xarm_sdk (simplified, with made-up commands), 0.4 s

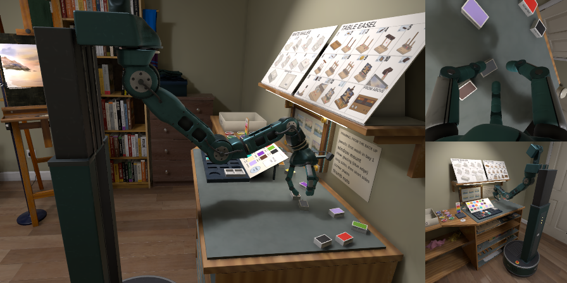R 634 -58 894, -4 -50 -86, -91 -33 24, 42, tips 0 -30 153, 25 15 153, -26 15 153. Base. Camera 186 -849 1361, 13 94 -32, 99 -13 3
arm.set_servo_cartesian([633.9, -57.9, 894.5, 164.7, -26.4, -63.3])
arm.set_gripper_position(244)
arm.move_thumb(0.0, -29.5, 152.7)
arm.move_index(25.4, 14.7, 152.8)
arm.move_middle(-25.7, 14.9, 153.1)
base.move(0.0, 0.0, 0.0)

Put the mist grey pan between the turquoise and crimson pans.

arm.set_servo_cartesian([634.6, -61.4, 886.8, 166.3, -22.2, -71.9])
arm.set_gripper_position(243)
arm.move_thumb(0.0, -29.6, 152.7)
arm.move_index(25.2, 15.0, 152.9)
arm.move_middle(-25.9, 14.8, 153.1)
base.move(-0.2, 0.0, 0.0)
